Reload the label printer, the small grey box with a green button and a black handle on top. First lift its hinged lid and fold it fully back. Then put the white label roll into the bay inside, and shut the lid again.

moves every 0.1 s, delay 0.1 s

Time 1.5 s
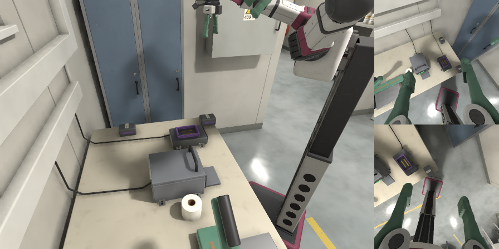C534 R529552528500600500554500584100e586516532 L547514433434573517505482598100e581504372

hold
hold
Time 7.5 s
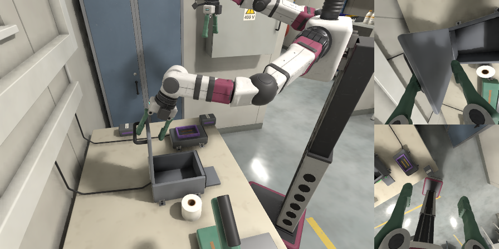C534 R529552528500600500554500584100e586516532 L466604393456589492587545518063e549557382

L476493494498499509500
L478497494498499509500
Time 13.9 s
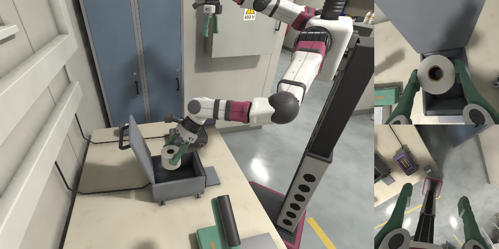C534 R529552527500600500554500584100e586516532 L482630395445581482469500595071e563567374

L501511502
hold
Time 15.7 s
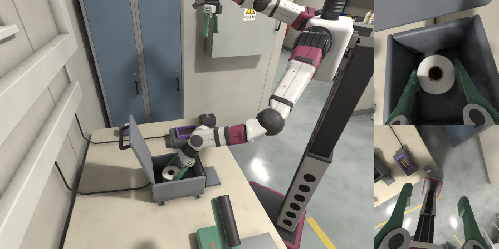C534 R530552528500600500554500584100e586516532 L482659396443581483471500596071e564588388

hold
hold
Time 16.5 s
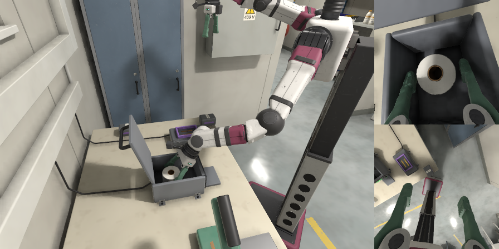C534 R530552528500600500554500584100e586516532 L482660396444581483471500596094e564589388

L502491501
L506480502
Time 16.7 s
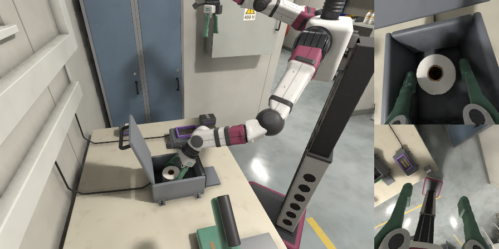C534 R529552528500600500554500584100e586516532 L482658396444581482470500596094e565588387

L509471503
L511463503
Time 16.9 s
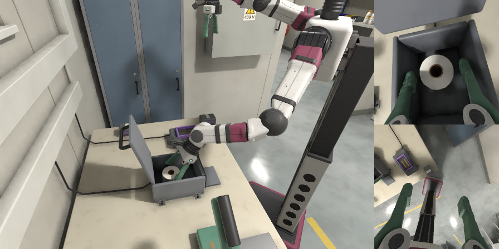C534 R529552528500600500554500584100e586516532 L484654396444581482470500596094e566587385

L510453503
L507445502500501499500
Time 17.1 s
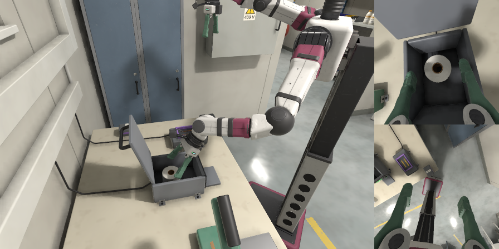C534 R530552528500600500554500584100e586516532 L487642397443580483470500596094e567578377

L502441501495508498500
L498439500490515497474
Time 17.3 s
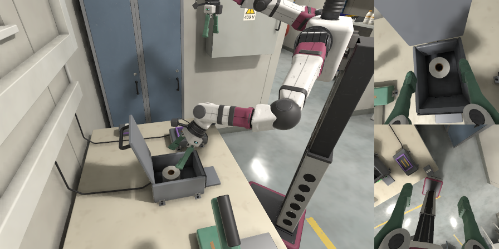C534 R530552527500600500554500584100e586516532 L487629397443580483475503597094e565567372

L495439500487520496500
L492441499486522495500
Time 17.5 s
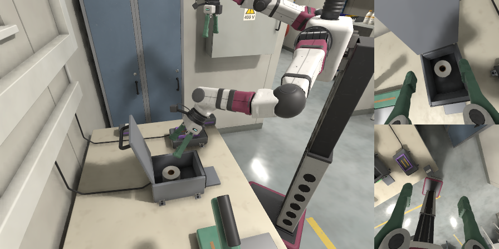C534 R529552528500600500554500584100e586516532 L486616397443580483490513599094e562554370

L489446498485523495500
L487452498485523496500
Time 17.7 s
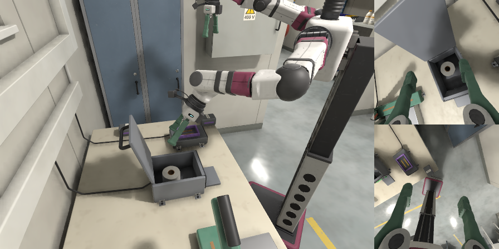C534 R529552528500600500554500584100e586516532 L485606397443581484503522598093e561547370

L485461497485523497500
L484469496485523496500
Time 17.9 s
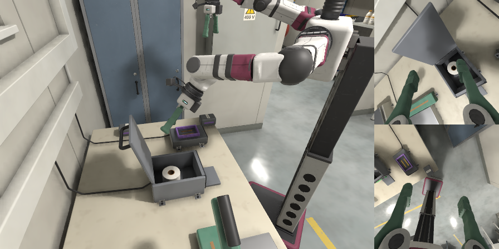C534 R530552528500600500554500584100e586516532 L481595396443581485525535590075e559534371

L483477496485523496500
L481484495485523497500
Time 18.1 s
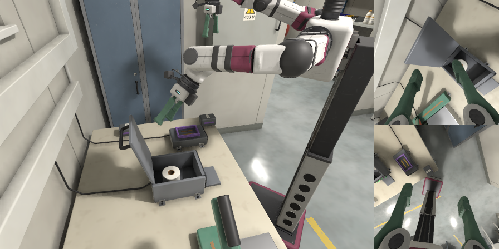C534 R530552528500600500554500584100e586516532 L478589395443581486542543580068e558534372

L480493495485523497500
L479500495485523496500
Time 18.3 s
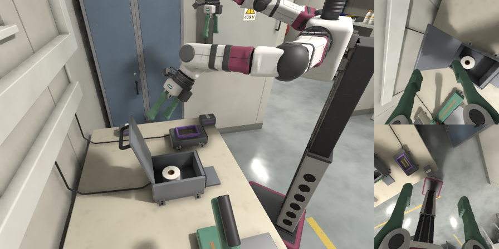C534 R529552528500600500554500584100e586516532 L473587394443581487556550566068e557538373

L478508495485523496500
L477513495484523497500
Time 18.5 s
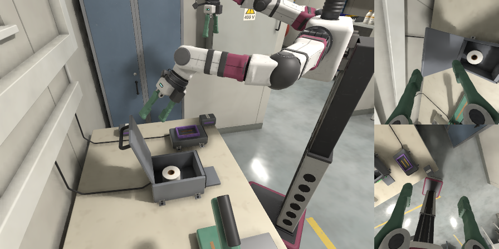C534 R529552527500600500554500584100e586516532 L470588393443581488565554554068e555542374

L478515495485521497500
L480515496487519498500
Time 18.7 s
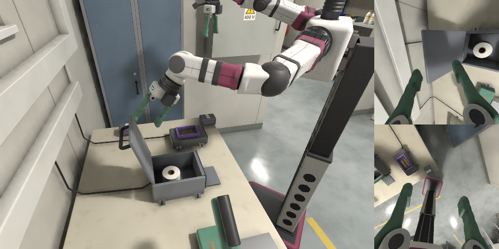C534 R529552528500600500554500584100e586516532 L464591392443582488574557535068e552548377

L482512496492512499500
L485508496496505500500
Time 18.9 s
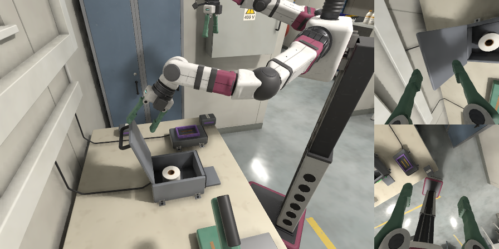C534 R529552528500600500554500584100e586516532 L460595392444582489579557520068e549553380

L491504498498502500500
hold
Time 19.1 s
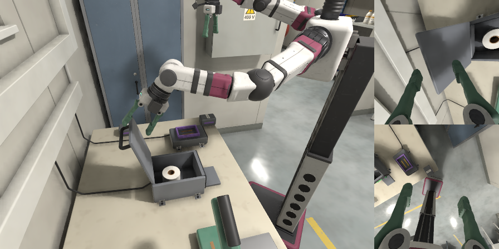C534 R529552528500600500554500584100e586516532 L457596391444582489580557517068e547555384

hold
hold
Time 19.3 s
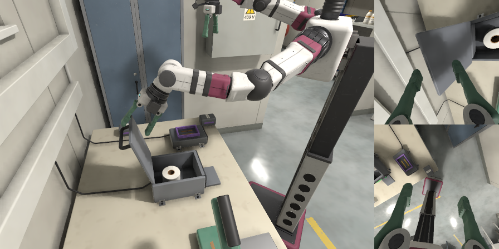C534 R529552528500600500554500584100e586516532 L457596391444582489580557517068e546555385

hold
hold
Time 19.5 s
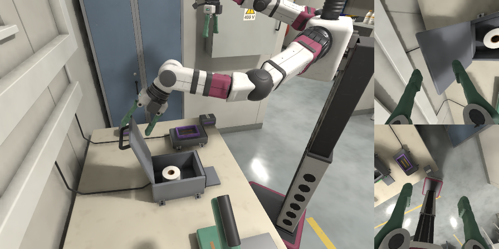C534 R529552528500600500554500584100e586516532 L457596391444582488580558517068e546555385

L496506499
L492513499500500501500
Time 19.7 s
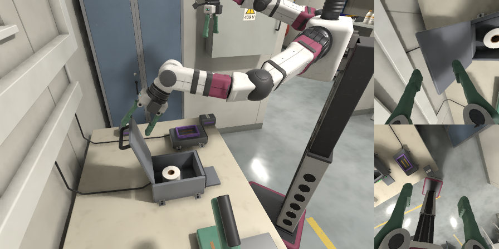C534 R530552528500600500554500584100e586516532 L456597391444582488580558517068e546556385

L491516499
L493515499500501501495
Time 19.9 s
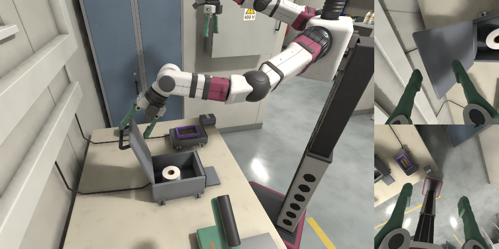C534 R529552528500600500554500584100e586516532 L454601390443581489580558517068e544558387

L499511500
L506506501
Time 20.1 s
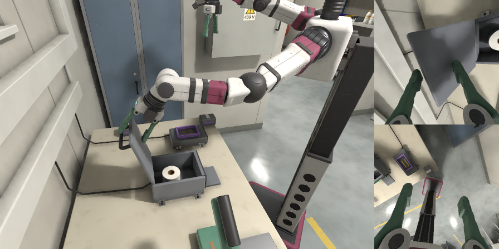C534 R529552528500600500554500584100e586516532 L453604390443581489580558516068e544559388

L514501503500500497500
L521497504501500493500
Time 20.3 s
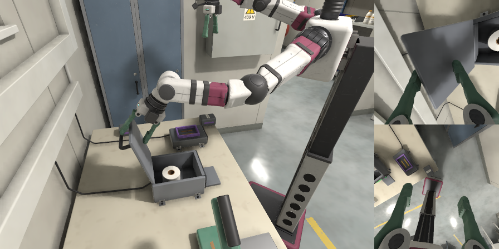C534 R529552528500600500554500584100e586516532 L456604391444582489580557516065e546559386

L526499505502500490500
L527503506502500491500
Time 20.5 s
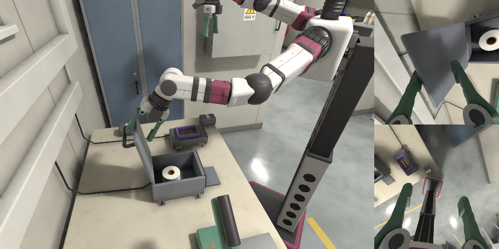C534 R530552528500600500554500584100e586516532 L461603392449586490584552517063e547558384

L526507505501500494500
L526512505501500497506
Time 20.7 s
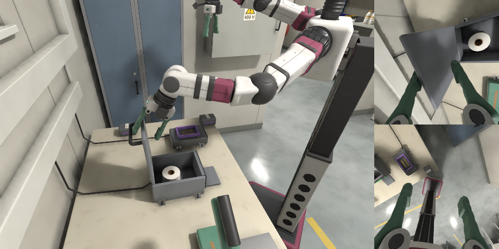C534 R530552528500600500554500584100e586516532 L467604393453588490586548517063e550557381

L525514505
L526515505500500501514
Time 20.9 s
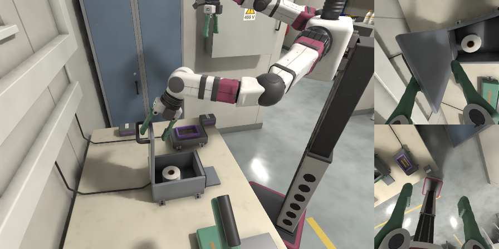C534 R530552528500600500554500584100e586516532 L473607394453588491586548517063e554556377

L528512506499500503500
L532511507499500503516
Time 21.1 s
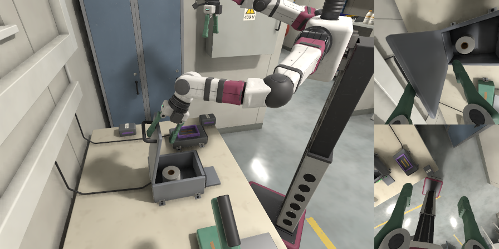C534 R529552527500600500554500584100e586516532 L479610395451586490585550517077e558554373

L536511508
L538514508501500500508
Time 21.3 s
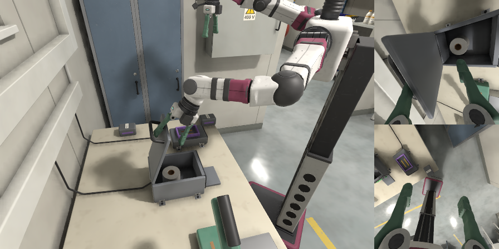C534 R529552528500600500554500584100e586516532 L487613397449586489584552517085e561550370

L537518508501500499500
L535522508500500499507
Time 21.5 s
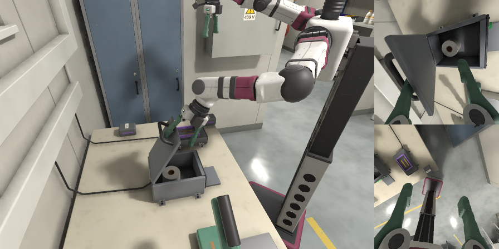C534 R530552528500600500554500584100e586516532 L493616398449586490584552517092e563548369

L533526507
L530529506
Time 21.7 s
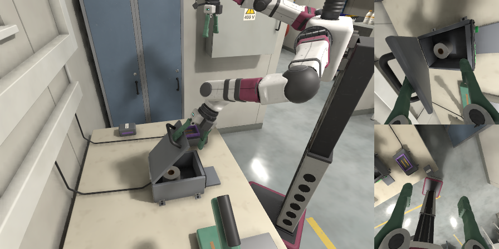C534 R530552528500600500554500584100e586516532 L502623400449586490584552517096e567549367

L528531506
L525531505501500498500
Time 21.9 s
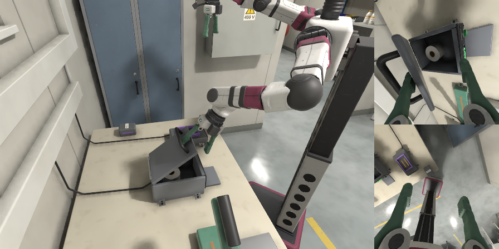C534 R529552528500600500554500584100e586516532 L508630402449586490584552517096e570556366

L519529504
L514526503
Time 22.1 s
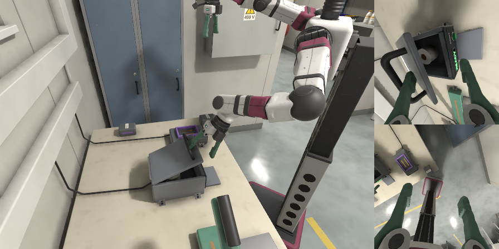C534 R529552528500600500554500584100e586516532 L512635402451586490585550517096e572559365

L509521502
L505517501
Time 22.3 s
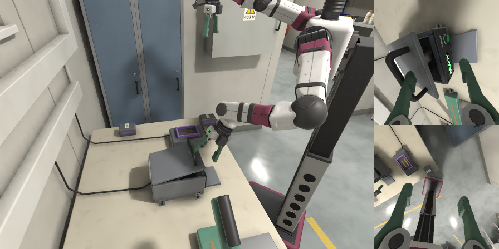C534 R529552528500600500554500584100e586516532 L515641403451587490585550517096e578569366

L503513501
L502509501
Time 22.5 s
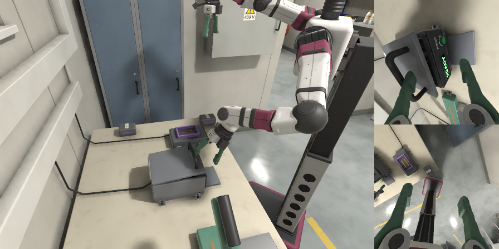C534 R529552528500600500554500584100e586516532 L516644403451587490585550517096e579571367

L501505501
L501503500
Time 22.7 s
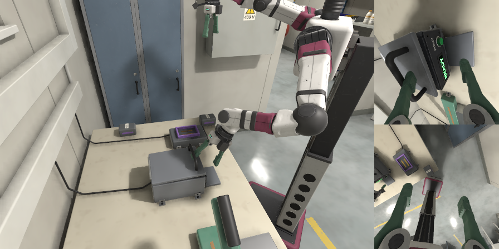C534 R529552528500600500554500584100e586516532 L516646403451587490585550517096e580573368

L501502500
L501502500
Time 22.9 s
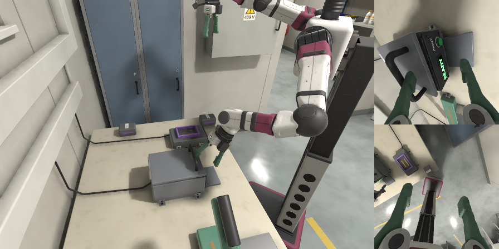C534 R529552528500600500554500584100e586516532 L516646403451587490585550517096e580574368

L501502501
L501502501
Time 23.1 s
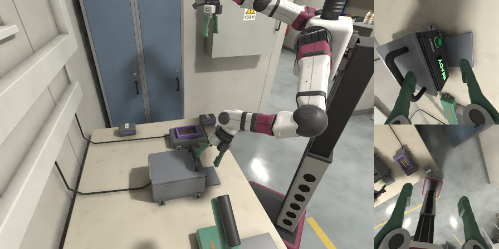C534 R529552528500600500554500584100e586516532 L517647403451587490585550517096e581575368

L501502500
L501502500
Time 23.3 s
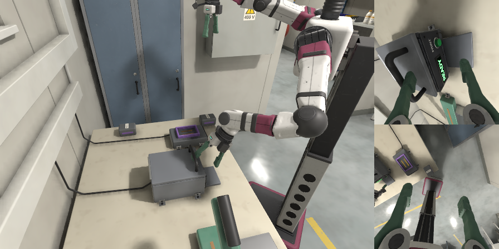C534 R529552528500600500554500584100e586516532 L517647403451587490585550517096e581575368

hold
hold
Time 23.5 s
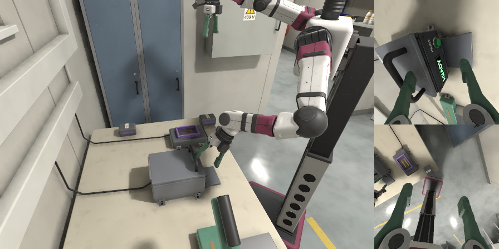C534 R529552528500600500554500584100e586516532 L517648403451587490585550517096e581575368

hold
L509496502
L518489504
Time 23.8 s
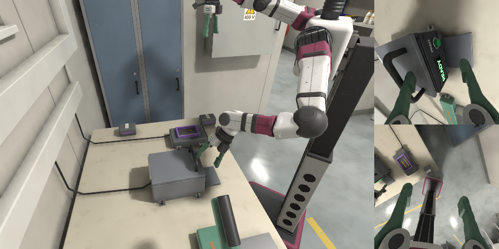C534 R529552528500600500554500584100e586516532 L517648403451587490585550517096e581575368

L522476504500500498500
L521464504501500495500
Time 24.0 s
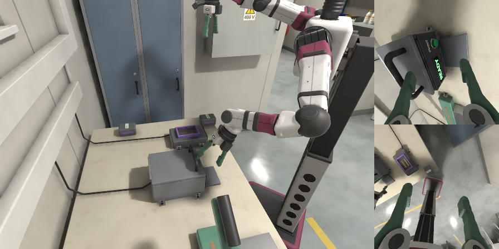C534 R529552528500600500554500584100e586516532 L521646404451587490585550517096e582573367

L512459503501500493500
L500458500501500492500
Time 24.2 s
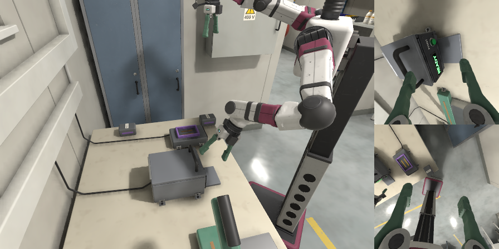C534 R530552527500600500554500584100e586516532 L526635405455589491587546518096e575555363

L494466499501500493500
L493477500501500495500
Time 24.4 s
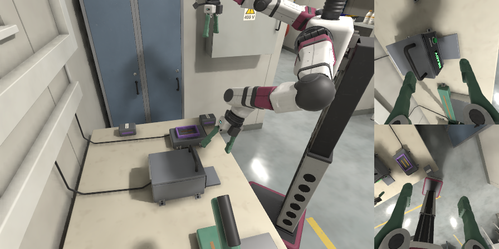C534 R530552527500600500554500584100e586516532 L526627405460591492589541518096e568540366

L496488500
hold
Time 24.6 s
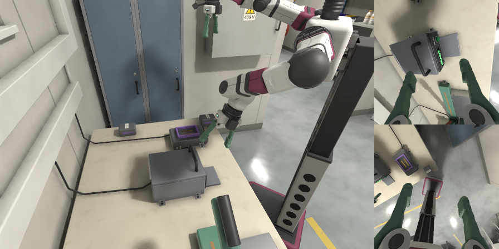C534 R529552528500600500554500584100e586516532 L524623405462592492591538518096e566535367

L501499499
hold
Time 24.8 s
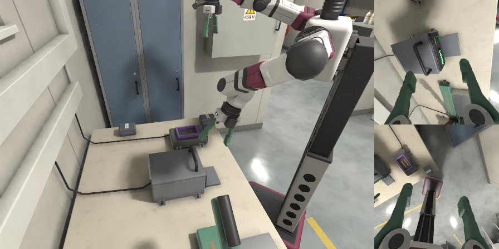C534 R529552528500600500554500584100e586516532 L524622405463592492591538518096e565533368

hold
hold
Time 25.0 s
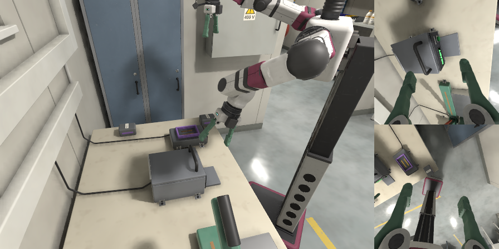C534 R530552527500600500554500584100e586516532 L524622404463592493591538518096e565533368

hold
hold
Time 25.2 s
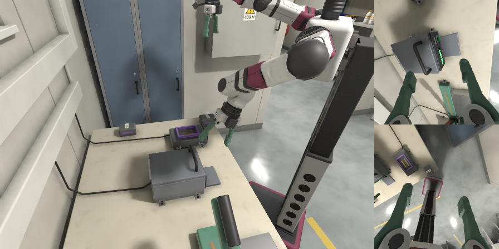C534 R529552528500600500554500584100e586516532 L524622405463592492591538518096e565533368

hold
hold
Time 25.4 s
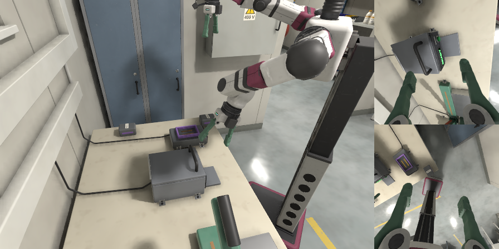C534 R529552528500600500554500584100e586516532 L524622405463592492591538518096e565533368

hold
hold
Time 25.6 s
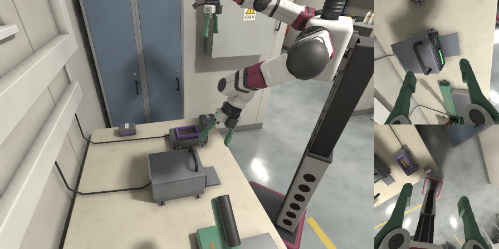C534 R529552528500600500554500584100e586516532 L524622405463592492591538518096e565533368

hold
hold
